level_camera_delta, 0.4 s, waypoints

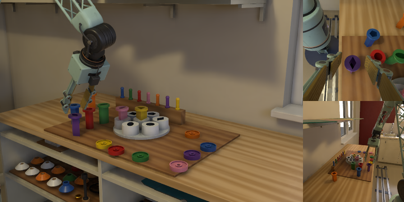R -302 406 1391, -38 82 44, 76 0 66, 70. Base. Camera 1423, 0 27 96, 100 0 0

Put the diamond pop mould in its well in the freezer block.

R501536499500499500500
